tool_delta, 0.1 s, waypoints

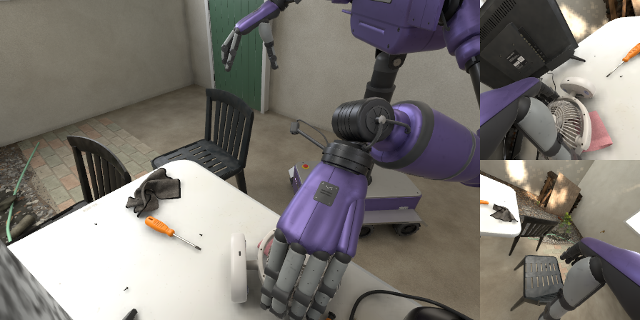R 42 309 1121, 0 100 0, -100 0 -3, 168, tips 26 -18 216, 37 182 218, 7 183 219, -22 184 213, -49 181 180. L 110 519 320, -4 100 -4, 58 6 81, 168, tips 27 22 213, 37 -183 218, 7 -181 219, -22 -178 213, -49 -176 183. Camera 566, -1 58 81, 100 2 0

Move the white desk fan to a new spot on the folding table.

R501500500 L500499480500500500496t500477505i500515505m500508501r500503501l500500500
